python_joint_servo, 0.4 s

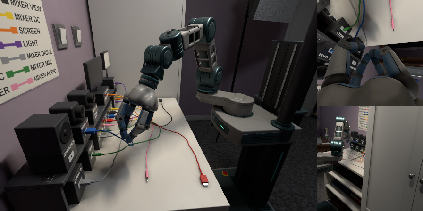R joints 37 -82 27 87 0 33 -68, 600 298 149, 39 38 -84, -42 88 20, 27, tips 0 -32 158, 8 0 156, 0 14 160, -9 0 156. Torso joints 542. Base. Camera 553 721 430, -10 -91 -40, -99 10 1
arm.servo_j([0.650, -1.425, 0.471, 1.513, 0.003, 0.580, -1.189])
arm.gripper.move(0.027)
arm.move_thumb(0.000, -0.032, 0.158)
arm.move_index(0.008, 0.000, 0.156)
arm.move_middle(0.000, 0.014, 0.160)
arm.move_ring(-0.009, 0.000, 0.156)
torso.move(0.542)
base.move(0.000, 0.000, 0.000)

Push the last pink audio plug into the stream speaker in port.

arm.servo_j([0.721, -1.339, 0.585, 1.446, -0.422, 0.604, -1.252])
arm.gripper.move(0.012)
arm.move_thumb(0.000, -0.033, 0.157)
arm.move_index(0.005, 0.000, 0.155)
arm.move_middle(0.000, 0.010, 0.158)
arm.move_ring(-0.006, 0.000, 0.155)
